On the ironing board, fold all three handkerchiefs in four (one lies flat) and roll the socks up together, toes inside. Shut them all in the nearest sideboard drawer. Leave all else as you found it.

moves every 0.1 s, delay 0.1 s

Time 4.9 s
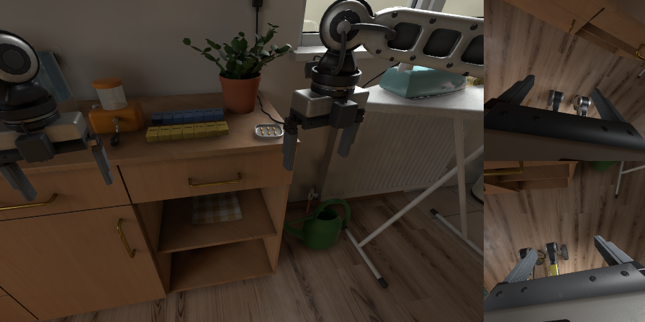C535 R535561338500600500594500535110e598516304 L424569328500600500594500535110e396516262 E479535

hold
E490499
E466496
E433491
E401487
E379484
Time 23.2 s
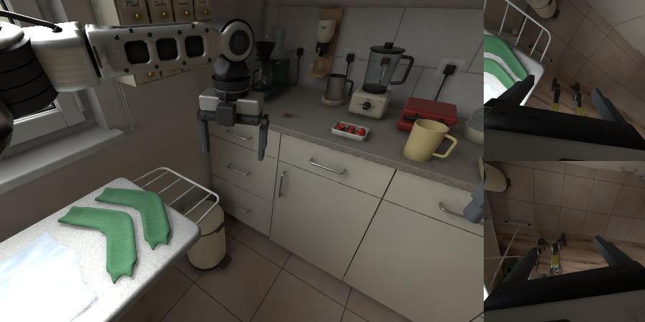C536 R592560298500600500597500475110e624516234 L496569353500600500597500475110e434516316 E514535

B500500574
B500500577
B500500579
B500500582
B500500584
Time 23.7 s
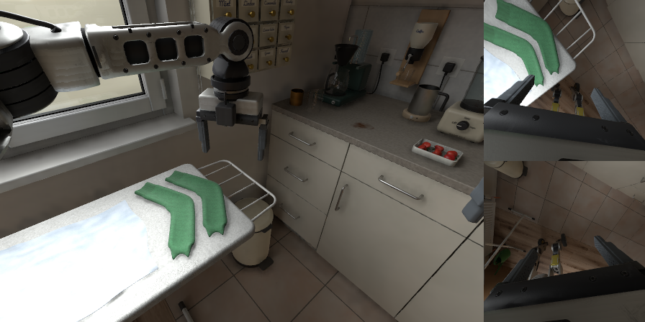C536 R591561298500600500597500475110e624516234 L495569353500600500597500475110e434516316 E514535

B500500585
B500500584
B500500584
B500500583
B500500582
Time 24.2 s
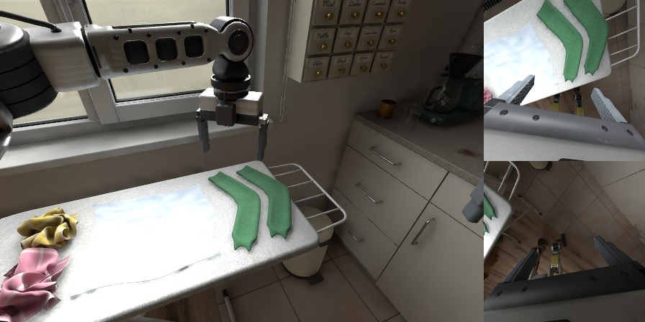C536 R592561298500600500597500475110e623516238 L495569353500600500597500475110e431516314 E514535

B500500579
B500500576
B500500572
B500500568
B500500564
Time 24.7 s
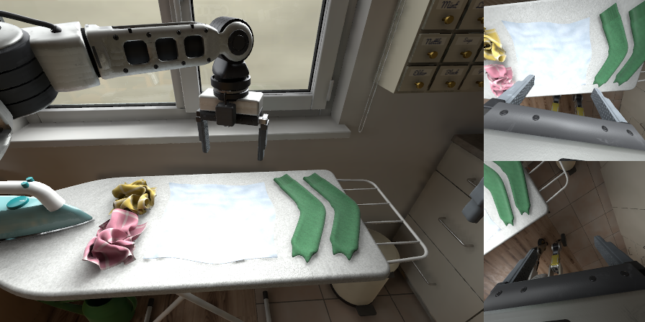C536 R592560298500600500597500475110e624516234 L495569353500600500597500475110e434516316 E514535

B500500559
B500500553
B500500546
R501500499 L501500500 B500500540
B500500533
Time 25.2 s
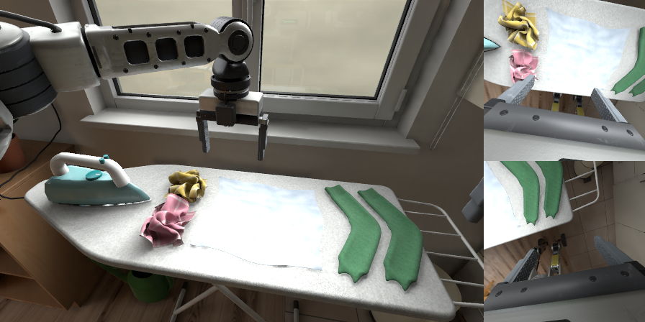C536 R592560298500600500597500475110e624516234 L496569353500600500597500475110e434516316 E514535

B500500526
B500500519
L501500500 B500500511
R501500499
hold
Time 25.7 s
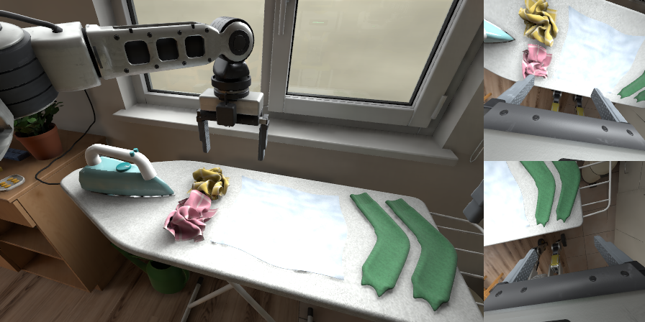C536 R592560298500600500597500475110e624516234 L496569353500600500597500475110e434516316 E514535

hold
hold
hold
E491509
E470528
E449547
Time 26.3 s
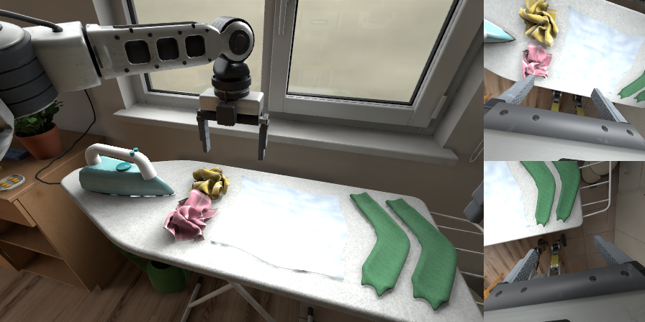C536 R591560298500600500597500475110e624516235 L495569353500600500597500475110e434516316 E514536

E442554
E456541
hold
hold
hold
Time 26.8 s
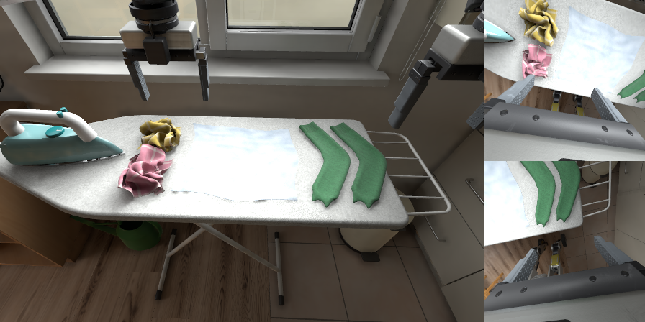C549 R573556320500600500600500498110e619511265 L466564351500600500600500498110e415511300 E501548

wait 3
E500501
E500515
E500540
E500562
E500567
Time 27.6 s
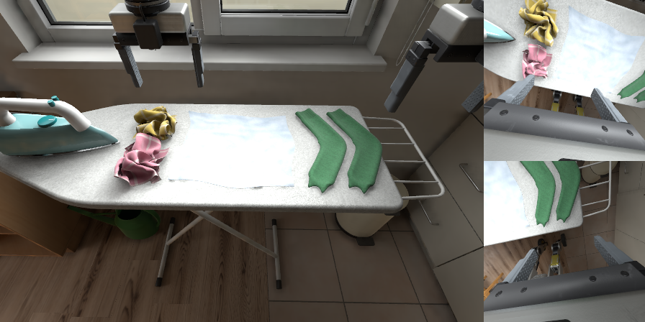C552 R572555321500600500600500499110e619510268 L465563352500600500600500499110e415510301 E500552

E500549
hold
hold
hold
hold
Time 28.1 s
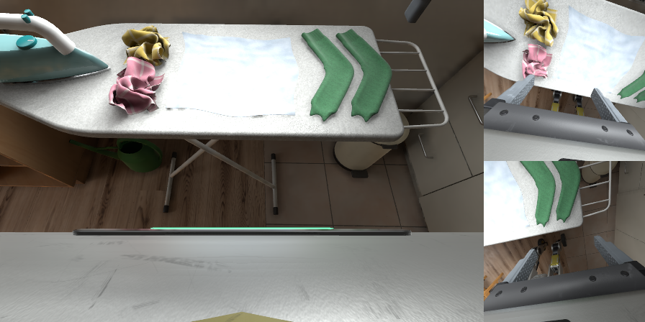C566 R572550325500600500600500499110e619506271 L465559356500600500600500499110e415506305 E500566

hold
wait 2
B508500500
B522500500
B538500500
B550500500
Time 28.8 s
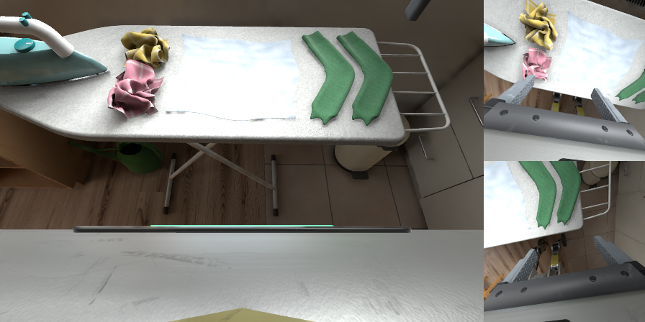C566 R572550325500600500600500499110e619506270 L465558356500600500600500499110e415506303 E500566

B554500500
B551500500
B541500500
B527500500
hold
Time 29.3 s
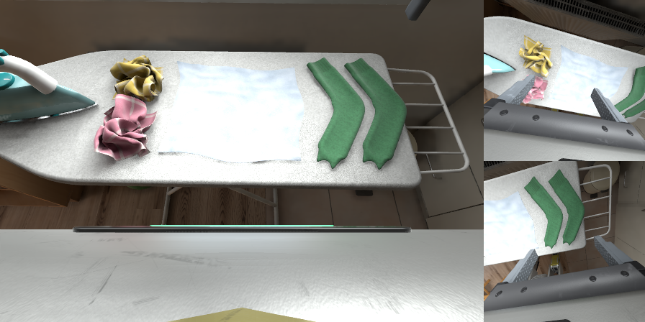C566 R572551325500600500600500499110e619506269 L465559356500600499600500499110e415506302 E500566

hold
hold
hold
hold
hold
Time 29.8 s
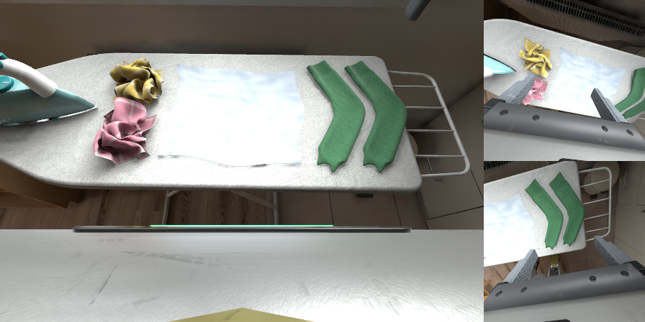C566 R572550325500600500600500499110e619506271 L465559356500600500600500499110e415506305 E500566

hold
R499502499500502500500 L500501498500502500500
R497504498500504500495 L500504496500504500495
R493508496500507500500 L499507493500507500500
R491511495500510500495 L499510489500510500494
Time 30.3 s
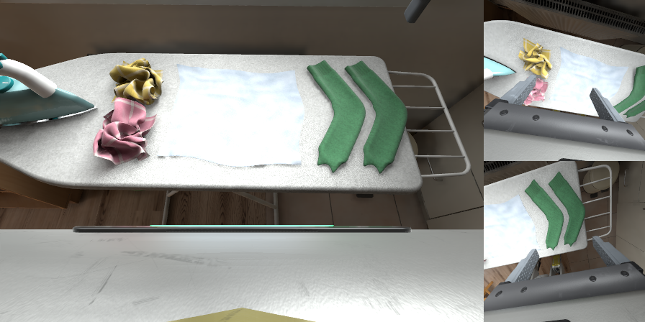C566 R571552325500600500600500495105e619506271 L465560354500600500600500495105e414506304 E500566

R488515494500512500500 L499512487500512500500
R487517493500514500494 L499514485500514500495
R486517492500515500500 L499514484500515500500
R486516492500515500495 L499514484500515500495
R486517492500515500500 L499514484500515500500
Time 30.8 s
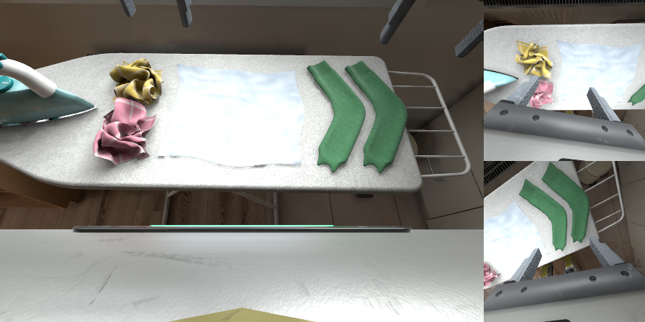C566 R564560321500600500596500471088e618508273 L465567347500600500596500470089e409509302 E500566

R487517492500515500495 L498515484500515500494
R487517492500514501500 L499515484500515500500
R486517492500515501494 L499514484499514500495e493503496
R486517492500515500500e495498507 L499514484499514500500
R486517493500515500495 L499514485500515500495
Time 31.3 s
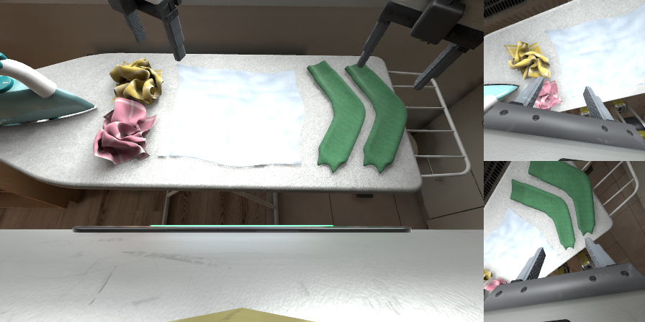C566 R558568317500600500585500448077e617509276 L464574339500600500585500448078e404513300 E500566

R487517493500515500500 L498515484500515500500
R487517492500515500495 L499514484500515500494
R487517492500515500500 L499514484500515500500
R486517492500514500494 L499514484500515500495
R486517492500514501500 L499514484500515500500
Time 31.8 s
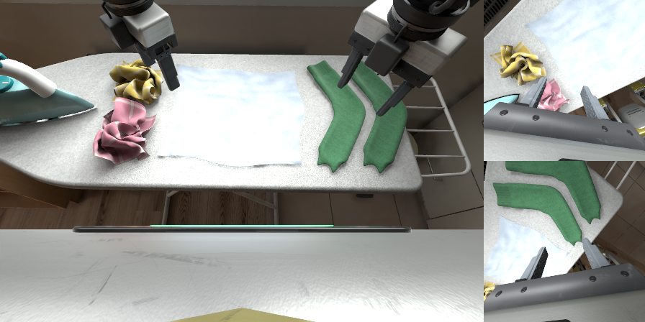C566 R550578313500600500565500424061e614510281 L463582330500600500565500424062e400516298 E500566

R486516492500515501495 L499514484500515500495
R487517492500515500500 L499515484500514500500
R486517493500515500495 L498514485500514500494
R486517493500515500500 L499514484499515500500e496503497
R487517492500515500494e489504512 L499514484499515500495
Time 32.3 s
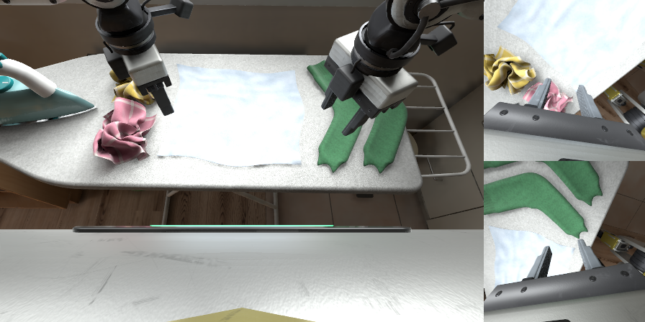C566 R542587309500600500542500409051e609513287 L463590321500600500542500409051e397520296 E500566

R487517492500515500500 L499514484500515500500
R486517492500515500495 L499515484500515500495
R486517492500515500500 L499515484500515500500
R487516492500515500496 L499514485500514500496
R488515493500513500500 L499512486500513500500
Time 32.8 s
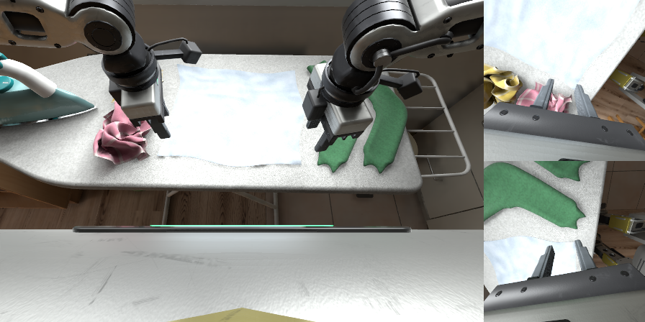C566 R535597305500600500515500401036e602516294 L462598312500600500515500401037e395522295 E500566

R490513494500511501500 L499511487500511500500
R493509496500508501500 L499508491500508500500
R496505498501505500500 L500504495500505500500
R498503499 L500502498
R499501499500501500500
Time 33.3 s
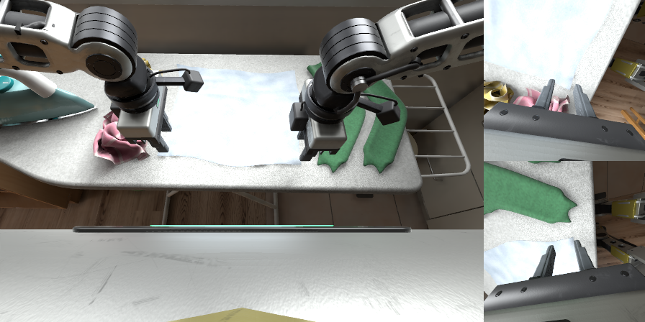C566 R531602302500600500499500400036e598521298 L462602308500600500499500400037e394525294 E500566

hold
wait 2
R500500501
R499501501 L499501500
R498502501 L499502501
R498503500 L499504501
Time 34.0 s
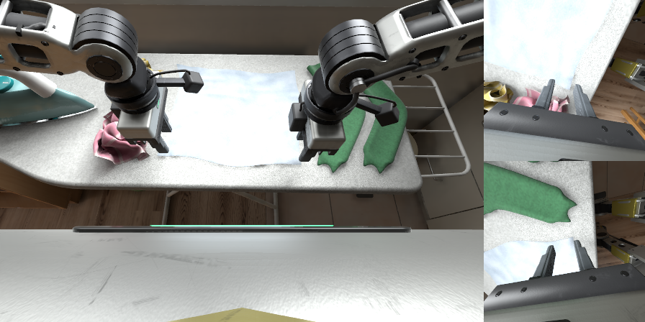C566 R531602302500600500499500400036e598521298 L462602308500600500499500400037e394525294 E500566

R497504500 L499504501
R497505501 L499505502
R497505501 L499505502
R497505500 L499505501
R498505500 L500504501
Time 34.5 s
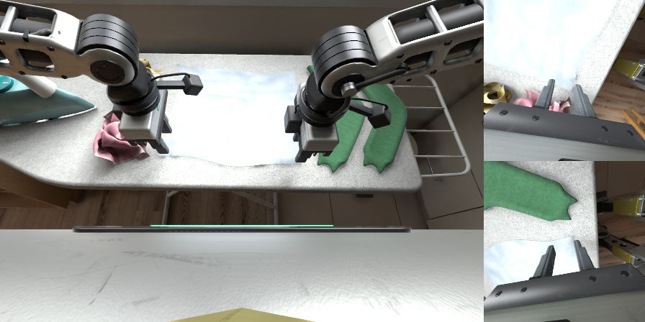C566 R529604303500600500499500400036e596523299 L461605308500600500499500400037e394526294 E500566

R498505501 L500505501
R499505501 L500505501
R499505500 L499505500
R500505500 L499505500
R500505500 L500505500
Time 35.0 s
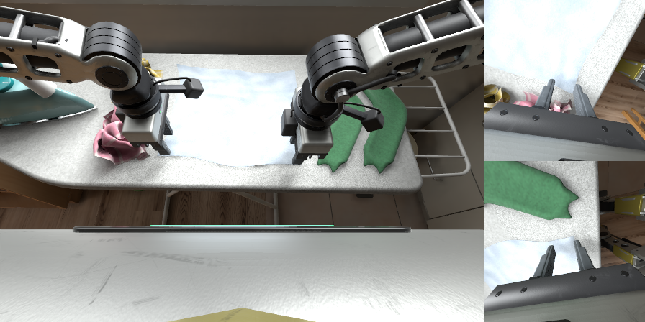C566 R528607303500600500499500400036e595524300 L461607309500600500499500400037e395527294 E500566

R500505500 L500505500
R500505500 L500505500
R500505500 L500505500
R500506500 L501506500
R500506500 L500506500
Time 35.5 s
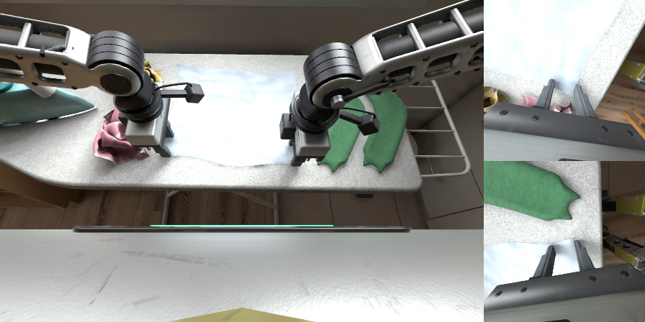C566 R528610303500600500499500400036e594526300 L461610309500600500499500400037e395529294 E500566

R500505500500500500497 L500505500500500500497
R500500500500500500496 L500500500
hold
hold
hold
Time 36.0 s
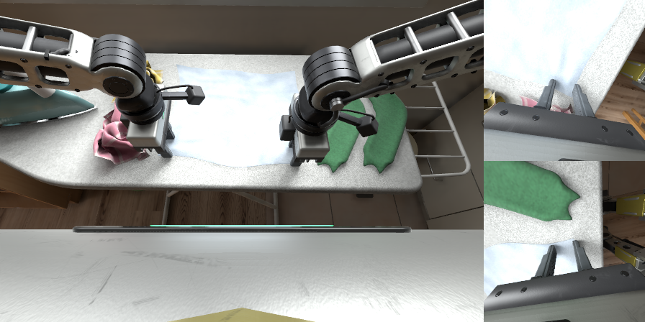C566 R528611303500600500499500400032e594527300 L461611309500600500499500400034e395529294 E500566

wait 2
R500501500500500500503
R500502500 L500501500
R500503499 L500502500
hold
R500503500500500500493 L500502500500500500496
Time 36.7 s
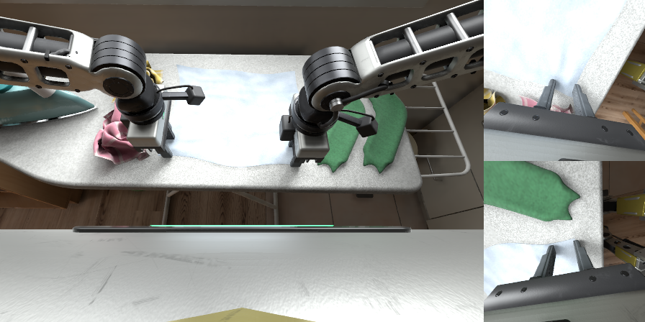C566 R528611303500600500499500400035e594527301 L461611309500600500499500400034e395530295 E500566

L500502501
R500503502500500500490 L500502502500500500493
hold
R500503503500500500496 L500502503500500500495
R500503504 L500502504
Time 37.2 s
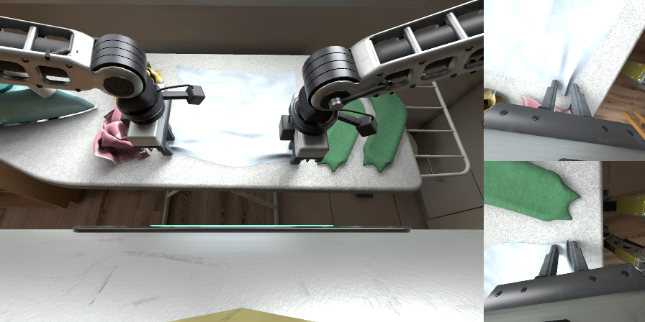C566 R528611303500600500499500400021e594527301 L461611309500600500499500400021e395530295 E500566

R501503504500500500496 L499502504500500500496
R501503505 L499502504
R500503504500500500495 L499502504500500500496
R500503504 L500502504
R500503504500500500497 L500502504500500500496
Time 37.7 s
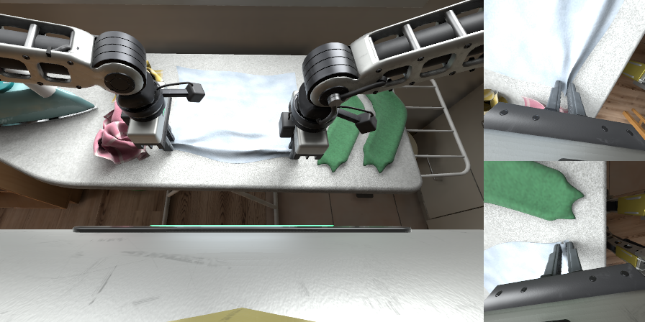C566 R528611305500600500499500400012e594527301 L461611310500600500499500400013e395530295 E500566

L500502504
R500503504500500500497 L499502504501500500497
R501503504 L499502504
R501503505 L499502504500500500495
R501503505 L499502505
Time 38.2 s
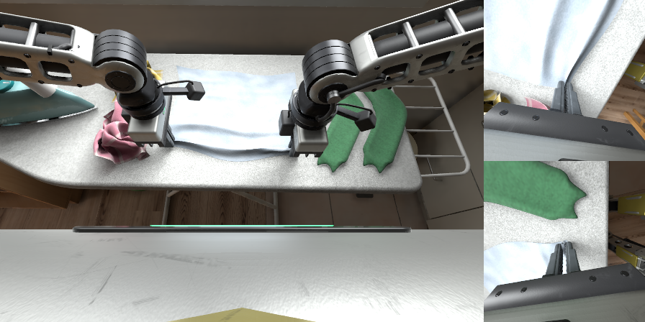C566 R528611306500600499499499400008e594527301 L461611311500600500499500400002e396529295 E500566

hold
R501504503
hold
L500503502
R501503502
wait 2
R501502502 L499501502
R501500503 L499499502
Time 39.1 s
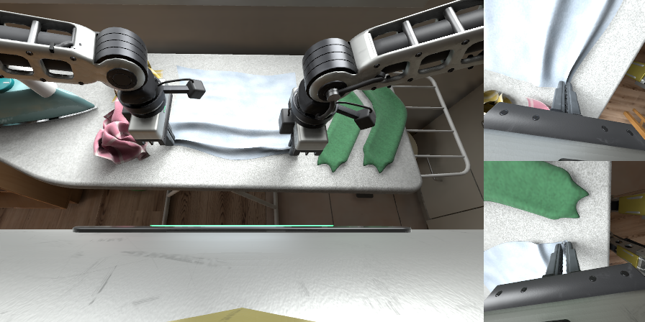C566 R528611306500600500499500400008e594527301 L461611312500600500499500400002e396529295 E500566

R501496503 L500496502
R500492502 L500491502
R500489501 L500488502
R500488502 L500488502
R501487503 L500488503
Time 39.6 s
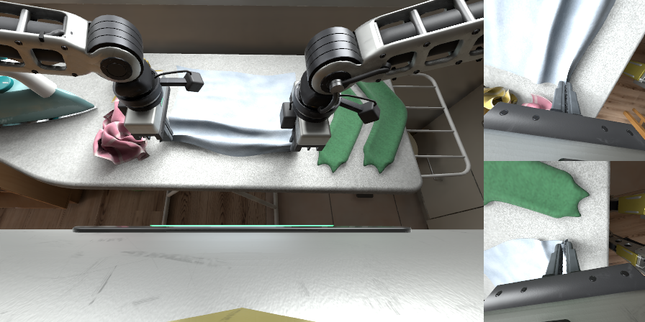C566 R528608307500600500499500400008e595525300 L461608313500600500499500400002e395528295 E500566

R501488504 L500487504
R501488505 L500487505
R501488507 L500488506
R501489507 L500490506
R501491506 L500491506
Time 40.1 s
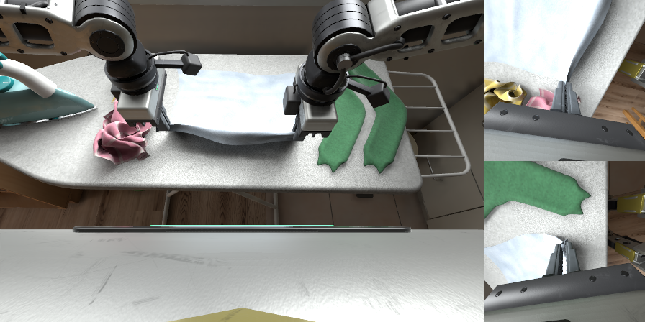C566 R529600310500600500499500400008e596521299 L461600315500600500499500400002e395525294 E500566

R500494504 L501494505
R500497503 L500497503
R500499501 L500499501
hold
L500500500
hold
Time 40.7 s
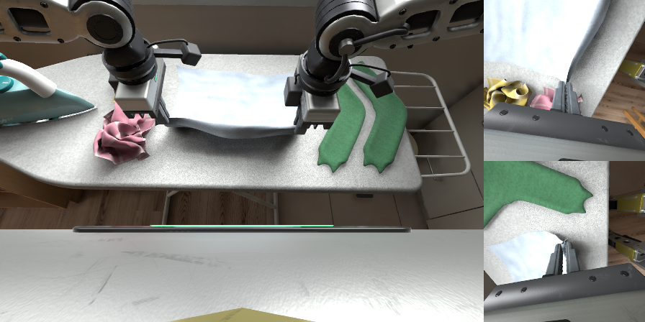C566 R529598311500600500499500400008e596520299 L461598317500600500499500400002e395524295 E500566

R500500500
L500500500
R500498502 L500498501
R501496504 L500495503
R501492506499500500500 L500491507
R501488509498500500500 L500488510499500500500
R501486513498500500500 L501486512
R501486515498500500500 L501485514499500501500
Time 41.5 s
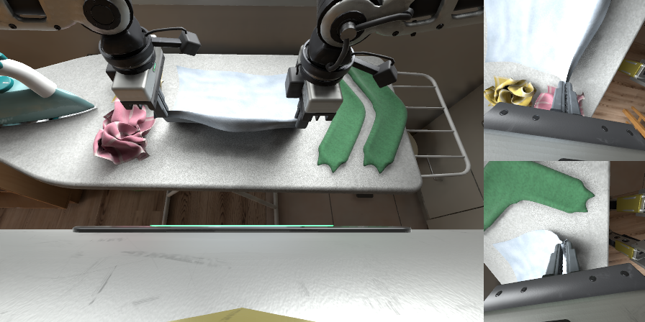C566 R529595313500600499499499400008e596518299 L461595319500600500499500400002e395522295 E500566

R501488515498499500500 L500486515499500501500
R500489516498499500500 L500489516e507493505
R501492516498500499500 L500492517499500500500e507493505
R501495516498500499500 L501495517498500500500
R501499517497500500500 L501499517
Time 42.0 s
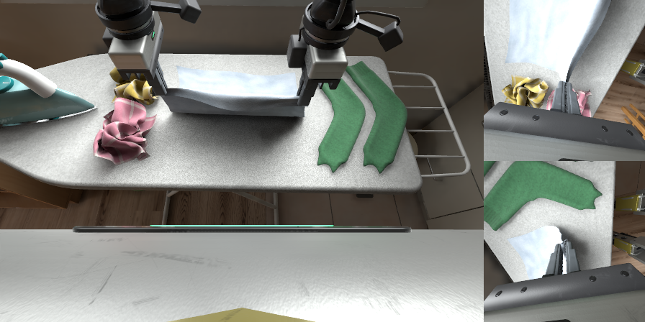C566 R530588322500600494499494400008e595516300 L462588328500600498499498400002e399518297 E500566

R501500519497500500500 L501500519498500500500
R501501519497500500500e491499505 L501501520498500500500
R502502520497500500500 L501502520498500500500
R502503520497500500500 L501502520498500500500
R501503519497500500500 L501502521498500500500
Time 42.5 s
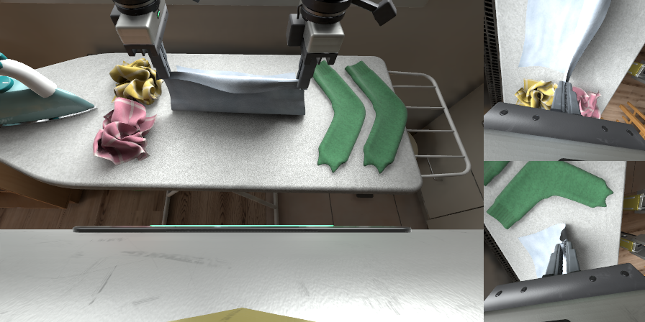C566 R530588332500599489499489401008e590516302 L462588338500600493499493400002e404519301 E500566

R501503519497500500500 L501503520498500500500
R501503519497500500500 L501504518498500501500
R501504517497500500500 L501504518
R501505516496500500500 L500505517499500500500
R501507516496500500500 L500507516498500500500
